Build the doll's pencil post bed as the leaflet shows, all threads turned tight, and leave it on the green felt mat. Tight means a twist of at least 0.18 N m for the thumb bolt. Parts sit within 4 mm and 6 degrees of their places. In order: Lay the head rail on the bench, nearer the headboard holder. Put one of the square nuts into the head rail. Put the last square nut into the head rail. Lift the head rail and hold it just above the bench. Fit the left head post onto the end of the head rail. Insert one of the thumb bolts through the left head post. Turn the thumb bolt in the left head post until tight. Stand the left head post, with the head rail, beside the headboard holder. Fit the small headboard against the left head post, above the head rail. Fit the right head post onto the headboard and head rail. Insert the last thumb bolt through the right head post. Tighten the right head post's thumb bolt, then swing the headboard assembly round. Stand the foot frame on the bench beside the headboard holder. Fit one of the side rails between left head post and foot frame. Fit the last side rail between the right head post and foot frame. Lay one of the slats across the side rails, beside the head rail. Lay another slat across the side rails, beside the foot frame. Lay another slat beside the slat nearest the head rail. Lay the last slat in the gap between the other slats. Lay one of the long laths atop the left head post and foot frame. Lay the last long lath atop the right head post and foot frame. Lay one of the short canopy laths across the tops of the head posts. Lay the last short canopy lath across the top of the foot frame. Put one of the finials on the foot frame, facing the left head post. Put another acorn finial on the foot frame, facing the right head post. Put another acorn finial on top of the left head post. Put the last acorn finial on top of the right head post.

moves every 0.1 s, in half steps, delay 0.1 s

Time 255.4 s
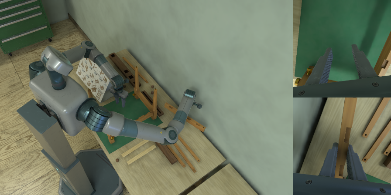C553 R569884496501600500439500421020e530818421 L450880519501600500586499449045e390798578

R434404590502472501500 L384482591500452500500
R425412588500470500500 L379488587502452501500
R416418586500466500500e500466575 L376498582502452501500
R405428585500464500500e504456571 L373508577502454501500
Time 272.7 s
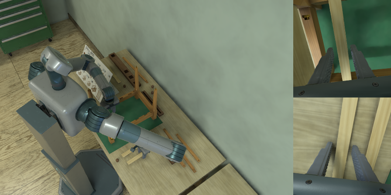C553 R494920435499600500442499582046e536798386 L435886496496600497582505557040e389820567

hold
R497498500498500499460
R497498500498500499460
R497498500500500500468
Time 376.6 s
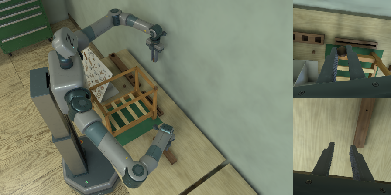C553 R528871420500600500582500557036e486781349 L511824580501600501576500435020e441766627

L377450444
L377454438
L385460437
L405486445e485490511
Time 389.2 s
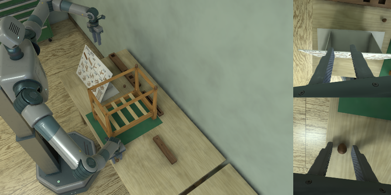C553 R450918422500600500582500557044e424796362 L402830630500600500576500435037e319755648

hold
R498500500500500500460
R498498500500500500460
R498498500500500500460
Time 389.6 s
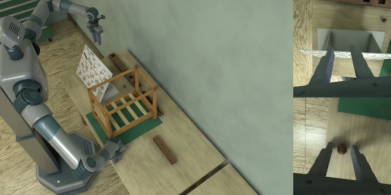C553 R450918422500600500582500557028e423797362 L402830630500600500576500435037e319755648

R498498498500500500479
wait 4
R498486500 L500506496500496500506
R498466500 L505516494500490500500
R494434503 L515536487500478500500
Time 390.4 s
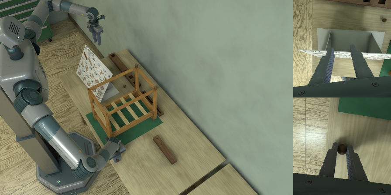C553 R450918422500600500582500557021e423797362 L402830630500600500576500435037e319755648

R487404509e503450470 L528556481500468500500
R478380516e503440466 L543578470500458500500
R470368521e501438466 L558594463500454500500
R463362525e501442470 L569604454500454500500
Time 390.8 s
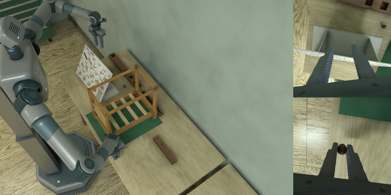C553 R449905423500600500582500557021e423790357 L406838627500600500585500448043e324759648

R461360526e501444474 L575608451500458498500
R463358529e504448480 L577608447502462498500
R465358531e509450489 L578608445502464498500
R470358537 L576608443502468498500
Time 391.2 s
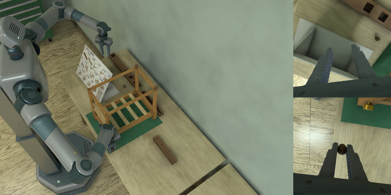C553 R444882428501600500582500557021e423780352 L418856620499600500596501471043e339767645

R476358540 L576608441500472498500
R485360547 L572610441500476498500
R493362552 L570612441500478498500
R500364558 L568612440500478498500
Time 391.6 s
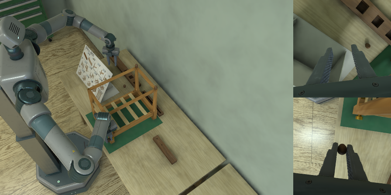C553 R440859434500600500582500557021e426773352 L431874611499600500599501487043e355779637

R504364563e557454552 L568612442500480498500
R501366568e562452560 L566610442500482498500
R497368570500500500500e564448568 L562606444502484498500
R489372573e563450574 L553594449502486498500
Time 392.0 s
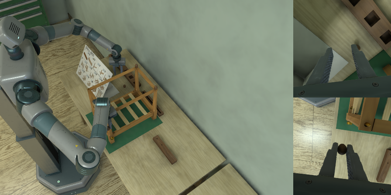C553 R441838444500600500582500557021e434766359 L442892601499600499600501499043e368791626

R479382572e561450580 L544578458502488498500
R476418566e551466573 L533558467
R476458556e540482564 L524544476500494498500
R482494536 L515526485
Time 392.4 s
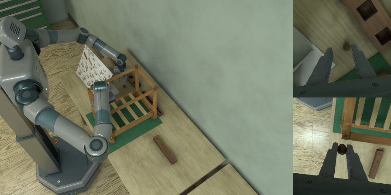C553 R439819456500600500582500557021e444758371 L450907594499600500600501506043e377800614

R490514519
R495516506 L502502496
R496512500
hold
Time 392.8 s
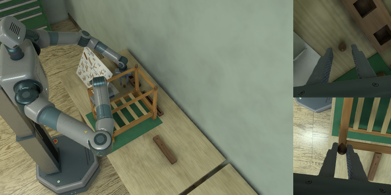C553 R437819460500600500582500557021e446759376 L452910592499600500600501508043e380802611

hold
hold
hold
hold
hold
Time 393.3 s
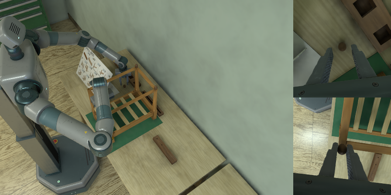C553 R437820460500600500582500557021e446759376 L452910592500600500600500508043e379802611

L496498502
hold
hold
L498498500
R498498500
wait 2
R498500500
R500502500
R500504500
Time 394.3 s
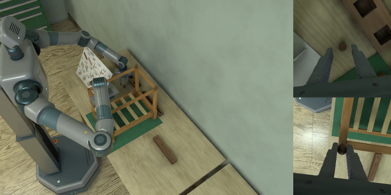C553 R437820460500600500582500557021e446759376 L452910592500600500600500508043e379802611

R500506500
R498510500
R498514500
R496516500
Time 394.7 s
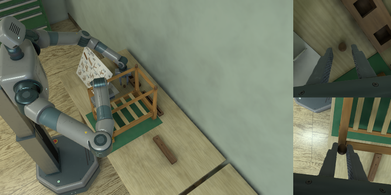C553 R437821460500600500582500557021e446760376 L452910592500600500600500508043e379802611

R496516500
R498516500
R498514500
hold
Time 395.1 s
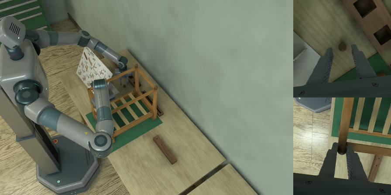C553 R437824460500600500582500557021e446762376 L452910592500600500600500508043e379802611

hold
hold
hold
hold
R498500500500500498517 L498506500
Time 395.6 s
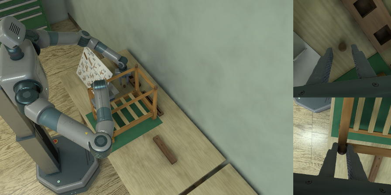C553 R437825460500600500582500557021e446762376 L452910592500600500600500508043e379802611

R498498500 L498516500
R498490500 L498530500
R498478500 L498538498
R498460500 L498536500
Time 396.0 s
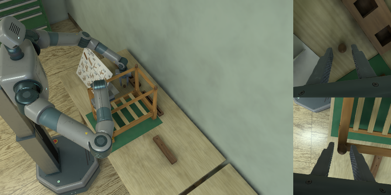C553 R437825460501600500582499557038e446762376 L452913592500600500600500508043e380803609

R496450500 L498528500
R496452500
R496462500 L498506500
hold
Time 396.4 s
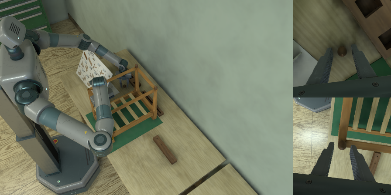C553 R437818460501600500582499557038e446759376 L452918592500600500600500508043e381806606

hold
R498496500
L498498500500500500460
L498498500500500500460
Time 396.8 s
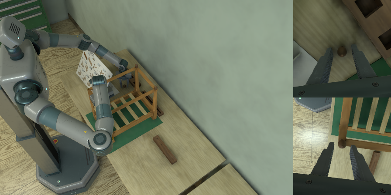C553 R437816460501600500582499557038e447757376 L453918592500600500600500508043e381806606

L496498500500500500467
hold
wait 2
R505504490 L498484500
R514512477 L498468500
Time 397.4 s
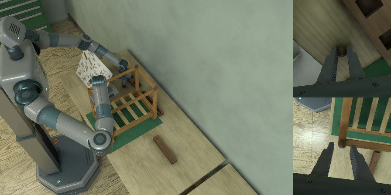C553 R437816460501600500582499557038e447757376 L452918592500600500600500508021e381806606

R528524457 L496434498
R542538436 L495406491
R556550417 L491380485
R563558406500500500500e438516416 L486366479
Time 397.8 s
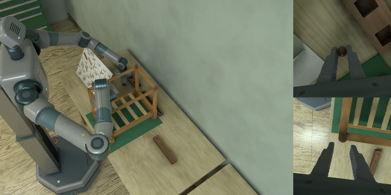C553 R441819455501600500582499557038e443759370 L452910592500600500600500508021e379802611

R568564400e437512422 L484360476
R568570402e440510430 L482358474
R565578406 L481358472
R561584411 L479358470
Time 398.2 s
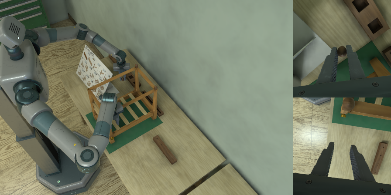C553 R452829439500600500582500557038e432761356 L450889588500600501600500508021e376791620

R554598421 L477360464
R545608434 L472364457
R535618449 L467370447
R528622463 L460376438
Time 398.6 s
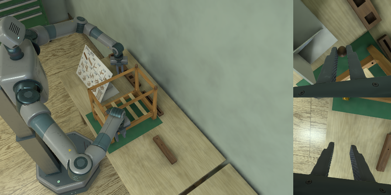C553 R462845426500600500582500557038e425765350 L447866583500600500600500508021e375781625

R521612474 L453386427e513450507
R514596483e507532515 L448394417
R507572491 L439406406
R505550494 L436416397
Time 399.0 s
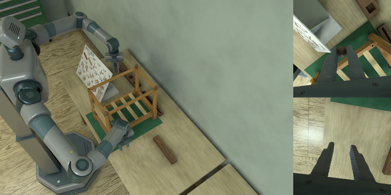C553 R466864421500600500582500557038e424771350 L441847572500600501600499508021e376773627

L430428393
R500510500 L428436391
R498502500500500500500 L428440389
L429442387
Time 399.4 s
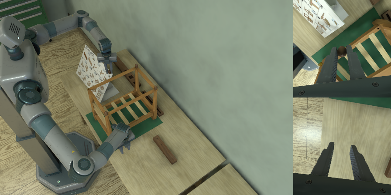C553 R467870420500600500582500557038e425773351 L430834555500600501600500508021e382769624

L429442387
L427442386
L426442388
L426440390e578462417
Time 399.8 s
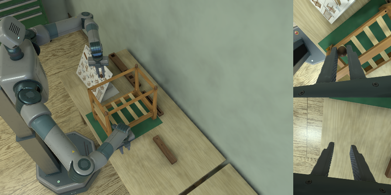C553 R467871420500600500582500557038e425773352 L419825536500600501600500508021e392767616

L428442393e576434417
L429450399e573430411
L442476416
L454510437
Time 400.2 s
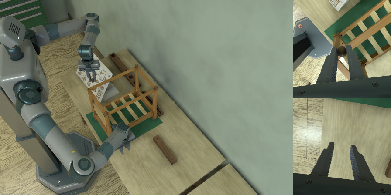C553 R467871420500600500582500557038e425773352 L408816519500600501600500508021e405758602

L471528463
R498496504 L485532485498498500500
L492522497
hold
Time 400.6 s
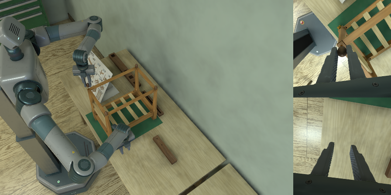C553 R467871420500600500582500557038e425773352 L403818510500600501600500508021e410759594

hold
hold
L498500500
L498504502
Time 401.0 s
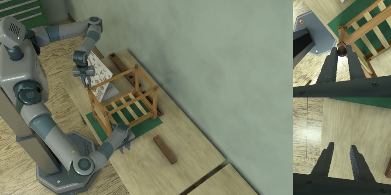C553 R467871420500600500582500557038e425773352 L402820510500600500600500509021e410760594

L498506504502502500500
L498506504
L498510502
L498514502
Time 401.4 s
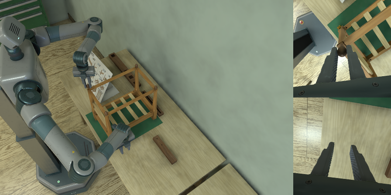C553 R467871420500600500582500557038e425773352 L403821510500600501600500508021e410761594

L496516502
L496516502
L496516502
L498514502
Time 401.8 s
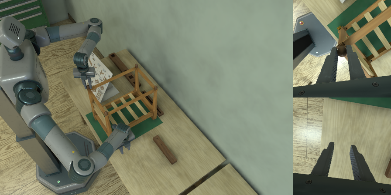C553 R467871420500600500582500557038e425773352 L402823510500600501600500508021e410762594

L498510502
hold
hold
hold
L498500502500500498517
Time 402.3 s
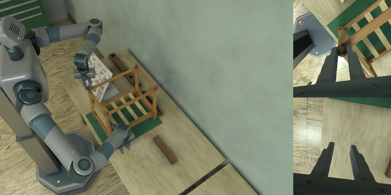C553 R467871420500600500582500557038e425773352 L403825510500600501600500508021e409764594

hold
hold
hold
L496494502
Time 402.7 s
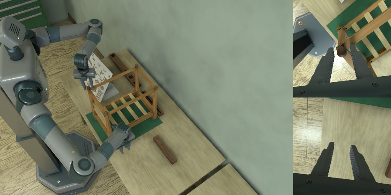C553 R467871420500600500582500557038e425773352 L403825510500600501600499508038e409764594

L496484500
L496464500
L494438499
L490416499
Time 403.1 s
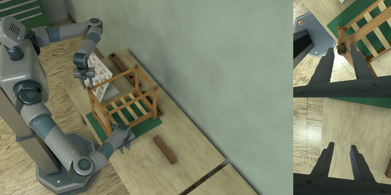C553 R467871420500600500582500557038e425773352 L403822510501600501600499508038e410763593

L480400496
L474398495
L474408495
L476428496
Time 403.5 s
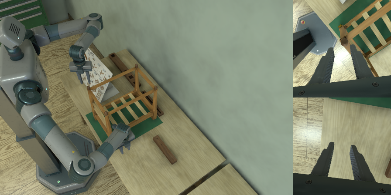C553 R467871420500600500582500557038e425773352 L400807509501600501600499508038e411752592

L482450496
L488468499500500502500
hold
hold
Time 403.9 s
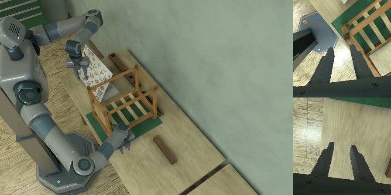C553 R467871420500600500582500557038e425773352 L398799509501600501600499508038e412744590

hold
hold
hold
hold
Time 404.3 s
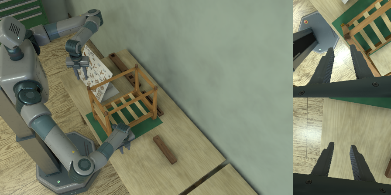C553 R467871420500600500582500557038e425773352 L398798509500600501600500508038e412743590

L496500502
hold
hold
hold
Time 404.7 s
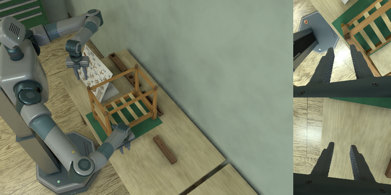C553 R467871420500600500582500557038e425773352 L398798509500600501600500508038e412743590

done
